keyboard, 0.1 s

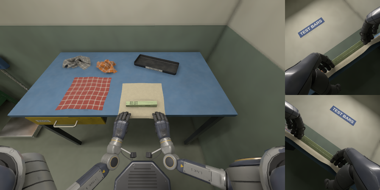R 77 620 292, -17 57 81, -12 -82 56, 48, tips 15 16 124, 21 79 125, 4 79 126, -12 79 122, -28 81 109. L -88 620 292, 18 57 80, -12 82 -56, 49, tips 15 -16 125, 21 -79 125, 4 -79 126, -13 -79 122, -28 -81 109. Base. Head 0 52. Camera 1465, 0 79 61, 100 0 0

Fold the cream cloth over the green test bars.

R> r1 x2 L> r2 x3
